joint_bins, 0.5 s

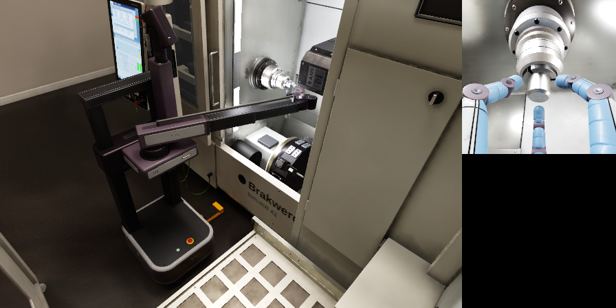R joints -69 254 269 88 -89 -55, 175 990 478, -92 38 -3, 19 54 82, 54, tips 0 -35 147, 31 17 147, -30 18 147. Torso joints 587. Camera 1235 -539 1363, -57 53 -63, 68 74 1

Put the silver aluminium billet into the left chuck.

125 123 123 128 131 128 97 128 128 128 128 128 128 128 128 128 128
